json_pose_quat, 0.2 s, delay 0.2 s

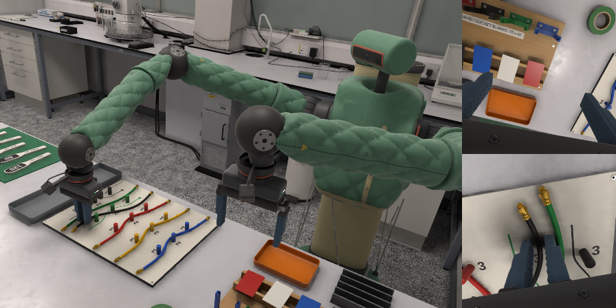R 847 -639 15, 0 0 -100, 0 -100 0, 16. L 889 -138 215, 0 0 -100, 0 -100 0, 110. Camera 1435 53 653, -82 -37 -44, -44 89 8
{"right": {"position": [0.847, -0.639, 0.015], "rotation": [0.001, 1.000, -0.002, 0.000], "gripper": 0.016}, "left": {"position": [0.889, -0.138, 0.215], "rotation": [0.001, -1.000, -0.001, 0.001], "gripper": 0.110}}

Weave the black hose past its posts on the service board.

{"right": {"position": [0.847, -0.639, 0.013]}}
